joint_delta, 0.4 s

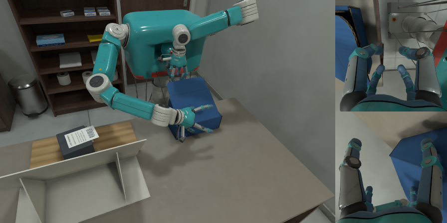R joints 63 38 -56 75 128 -55 -157, 529 -23 938, -7 90 -42, -100 -5 6, 126, tips 0 -73 123, 73 0 123, 0 73 123, -73 0 123. L joints 120 25 -87 110 -61 69 -33, 268 -35 1000, -7 0 -100, -71 -70 5, 43, tips 0 29 123, 29 0 123, 0 -28 123, -28 0 123. Torso joints 411. Base. Camera 1060 -435 1531, -69 32 -65, 38 92 6

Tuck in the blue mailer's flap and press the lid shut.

R499500499501498502497500t500500500i500500500m500499500r500500500 L473484472493465477501501t500500500i500500500m500500500r500500500 B500500500
